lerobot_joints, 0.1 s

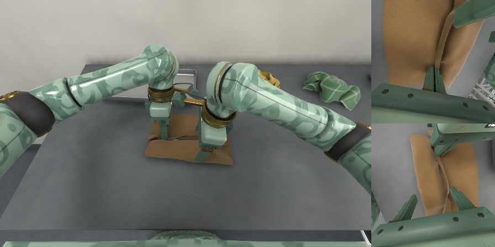R joints 63 24 -62 122 113 -130 44, 376 -38 914, 1 21 -98, 100 -5 0, 82. L joints 75 19 -76 88 135 -131 26, 423 64 877, -37 1 -93, -93 2 37, 2. Torso joints 293. Base. Head 0 55. Camera 156 0 1317, 57 0 -82, 0 -100 0
{"right_j1.pos": 62.6, "right_j2.pos": 23.7, "right_j3.pos": -62.5, "right_j4.pos": 122.3, "right_j5.pos": 112.6, "right_j6.pos": -129.7, "right_j7.pos": 44.4, "right_grip.pos": 75, "left_j1.pos": 75.4, "left_j2.pos": 18.6, "left_j3.pos": -75.9, "left_j4.pos": 88.5, "left_j5.pos": 135.4, "left_j6.pos": -131.0, "left_j7.pos": 25.9, "left_grip.pos": 2, "t1.pos": 293.0, "forward.pos": 0.0, "left.pos": 0.0, "turn_left.pos": 0.0, "pan.pos": 0.0, "tilt.pos": 55.0}

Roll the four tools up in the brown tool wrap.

{"right_j1.pos": 59.3, "right_j2.pos": 23.9, "right_j3.pos": -63.1, "right_j4.pos": 123.1, "right_j5.pos": 108.9, "right_j6.pos": -128.8, "right_j7.pos": 43.3, "right_grip.pos": 77, "left_j1.pos": 75.3, "left_j2.pos": 18.6, "left_j3.pos": -75.9, "left_j4.pos": 88.4, "left_j5.pos": 135.3, "left_j6.pos": -131.0, "left_j7.pos": 25.9, "left_grip.pos": 3, "t1.pos": 292.9, "forward.pos": 0.2, "left.pos": 0.0, "turn_left.pos": 0.0, "pan.pos": 0.0, "tilt.pos": 55.0}
